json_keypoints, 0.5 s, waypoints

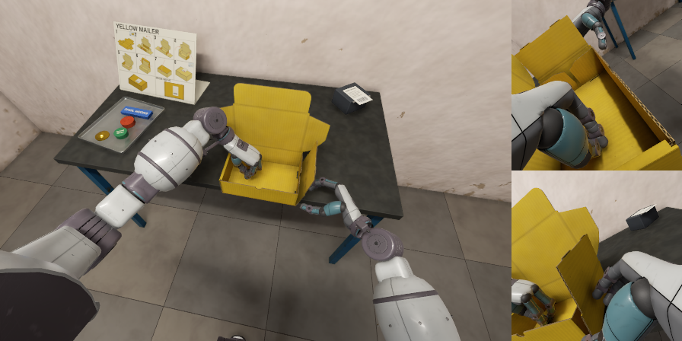R 531 -83 843, 17 89 -43, 99 -16 6, 60, tips 21 18 153, 30 98 155, 6 98 154. L 607 145 801, 1 0 -100, 1 100 0, 0, tips 18 -56 151, 31 -59 153, 5 -63 153. Base. Head 11 54. Camera 122 13 1519, 57 12 -81, 20 -98 0
{"right": {"points": [511.3, -189.2, 894.8, 492.2, -76.7, 840.5, 570.6, -89.1, 845.5], "thumb": [21.1, 17.8, 152.9], "index": [30.3, 97.7, 155.0], "middle": [5.6, 98.0, 154.1]}, "left": {"points": [606.2, 144.4, 921.5, 607.6, 154.5, 801.5, 607.4, 134.5, 801.5], "thumb": [17.9, -55.5, 151.0], "index": [31.4, -59.2, 152.9], "middle": [5.4, -62.8, 153.4]}, "base": [0.0, 0.0, 0.000], "head": [0.200, 0.950]}

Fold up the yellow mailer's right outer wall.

{"right": {"points": [533.0, -184.7, 900.6, 498.5, -78.6, 841.1, 577.9, -79.1, 847.4], "thumb": [21.1, 17.7, 153.4], "index": [29.8, 97.4, 153.9], "middle": [5.6, 98.1, 154.1]}, "left": {"points": [606.5, 144.0, 907.6, 606.9, 153.0, 787.5, 606.6, 133.0, 787.6], "thumb": [25.2, -84.4, 137.1], "index": [28.2, -42.3, 144.0], "middle": [7.0, -53.9, 148.9]}, "base": [-0.2, 0.1, 0.000]}
